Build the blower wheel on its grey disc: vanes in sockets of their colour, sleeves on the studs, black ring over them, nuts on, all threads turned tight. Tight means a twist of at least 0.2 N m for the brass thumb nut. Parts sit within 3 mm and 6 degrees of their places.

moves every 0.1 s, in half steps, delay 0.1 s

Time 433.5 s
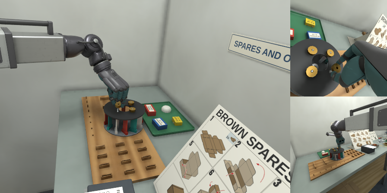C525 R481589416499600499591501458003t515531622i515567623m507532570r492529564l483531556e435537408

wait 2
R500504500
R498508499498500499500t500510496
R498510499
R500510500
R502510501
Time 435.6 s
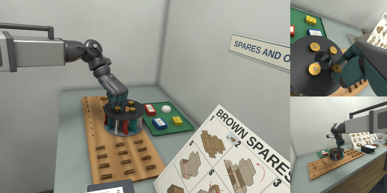C525 R480594416500600498591500458004t515530621i515566623m507532570r492529564l483531556e435541409

R504500500502584501500
R503500499500584500500t502515495
R503500499499586502500t504515495
R503500499499586502500
R503500499499586502500
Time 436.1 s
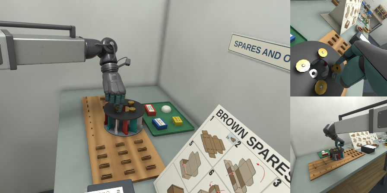C525 R480594416499600501536501407003t512531622i516566623m507532570r492529564l483531556e447541423

R501500498499572502500t504511497i501491498
R501500498499506502500t501504499i500497499
R503500499499434502500t500499500i500501500r500500501
R501500498500394500500r500500501
R501500498500384500500r500500499
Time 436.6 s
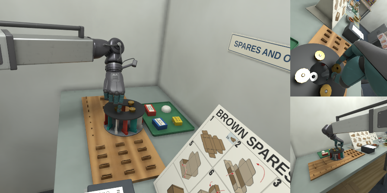C525 R481594416499600500522500402005t513529622i516567623m507532570r492529565l483531556e453541426

R501500498500384500500t499499500i500501500r500500499
R501500498501384498500t499497500i500503500
R501500498501384498500t499496499i500504500
R501500498503384499500i500502500
R503500499503384499500t501497500m500502505r500500503l500500505
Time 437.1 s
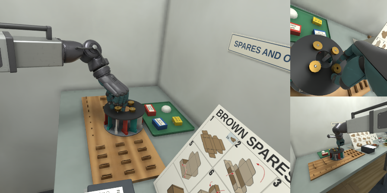C525 R480594416498600499598502478011t512526621i516571623m507532570r492529565l483531556e435541406

R503500499503384499500t503502501i499501500m499504517r499503513l499501514
R503498499503386497500t503504501i499498500
R504498500505390498500t502505500i499497500
R504498500503388499500t501505500
R504498500502386501500t500505500i500496500
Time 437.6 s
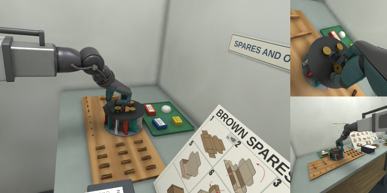C525 R480594416499600499570501571009t515528622i515569623m506536587r491532578l482532570e440541384

R504498500502384501500t500499500i501495500
R504498500504394501500
R504498500504466501500t499505499i500498500
R504500500502552501500t500511497i500493499m500499497r500499497l501500499
R500500500500602500500t501515496i501489498m500498496r500499496l501499496
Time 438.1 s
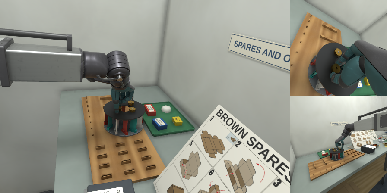C525 R481594416499600500513500599007t515529622i516566623m506536587r491532578l482532570e460541379

R500500500500614500500t502514495i502487497m500498496r500499496l502499496
R502500501500614500500t503515495i502487497m500498496r500499496l502499496
R502498501501612498500t503514496m501498496r500499496l501500496
R502498501501612498500m501499496r500499496l501499496
R502500501499614497500m500499496r500499496l501499496
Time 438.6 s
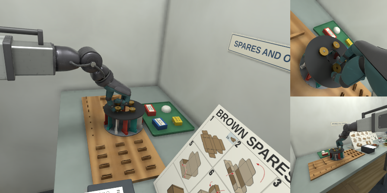C525 R480594416498600500590502543004t514530622i516565623m507533581r492530573l483531563e438541386

R502500501498614499500m500499496r500499496l501500496
R504498501498614499500t503513496m500499496r500499496
R504498501498616499500m500499496r500499496
R504498501496616499500m500499496r500500496l500500498
R504500501497616501500
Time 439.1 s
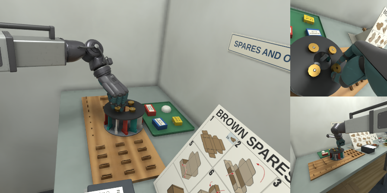C525 R480594416499600501583502445003t514530622i516565623m507532575r492529568l484531558e436541409

R504500501497616501500t504514495m500500497r500500496
R502498501497616501500
R502498501499610502500t503512496i501489498
R504498500499542504500t501505499i501495499m500500501r500500499
R504498500499454504500t499499500i500499500r500500501
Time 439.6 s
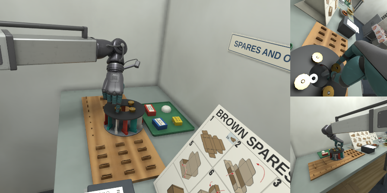C525 R480594416500600501502501400003t515530622i515566623m507532571r492528565l483530556e455541427

R503500499499400502500i501500500
R501500498500386500500t499499500i500501500
R501500498501386498500i500501500
R503500499501386498500t500498500i500502500
R503500499501386498500t500496500i500503500
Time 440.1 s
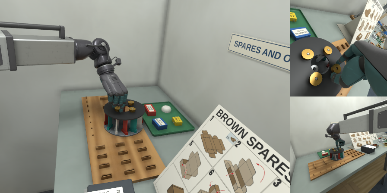C525 R480594416498600500578501438007t514528622i515567623m507532572r492528566l484530557e440541416

R502500501503384499500
R501500498503384499500t500497500m500501503r500500503l500500502
R503500499503386499500t501503500i500497500m499505514r499503512l499502514
R503498499503388499500t501507499i500493499
R504498500503390499500i500493499l499502510
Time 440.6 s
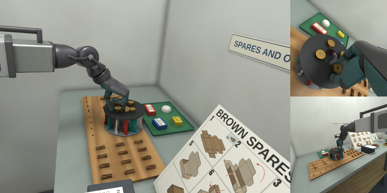C525 R480594416499600499593502536010t514526622i516568623m506534581r492530574l483531564e435541392

R504498500503390499500t501506500i500499500
R504500501504386501500t500502499i500498500
R504498501504384501500t500507498i501492499m500499498r500499497l500500499
R504498501504388501500t499512495i502486497m500498496r500499496l501499496
R504498500503450503500t499514495m500498496r500499496
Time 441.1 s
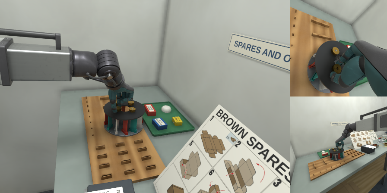C525 R480594416501600499520501598007t517529622i515565623m506536585r491531578l482532569e453541379

R504498500501538503500t499516495i502487497m501498496r500499496l502499496
R503500499499596502500t498516495m501498496r500499496l502500496
R504498500500612500500m500499496r500499496l501500496
R504498500501612498500t500514496i502486497m500499496r500499496l501499496
R504498500501612498500m500499496r500499496l500499496
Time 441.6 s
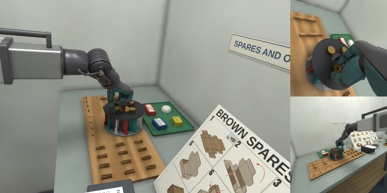C525 R480594416499600499564502577004t515530622i516565623m507533579r492530572l484531562e446541381

R503500499500612500500m500499496r500499496l500500497
R503500497500612500500m500499496r500499496
R503498497498614499500m500499496r500500496l500501498
R503498497498616499500
R503500497498616499500m500500497r500500496
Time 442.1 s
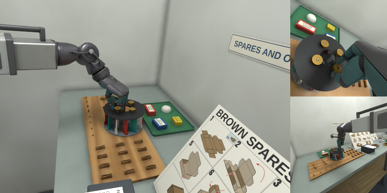C525 R480594416498600500600502498003t515530622i516565623m507532573r492528567l483531558e434541398

R503500497498616499500
R501498496498616499500
R501498498497614501500
R501500498499614502500
R499500497499614502500
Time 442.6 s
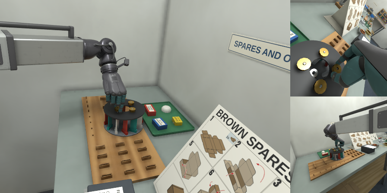C525 R481594416500600500549500413003t515530622i516565623m507532571r492528565l483531556e445541422

R499498497499584502500
R498498499499540502500
R498498499499510502500
hold
R500500500500500500500t502514495m500501499
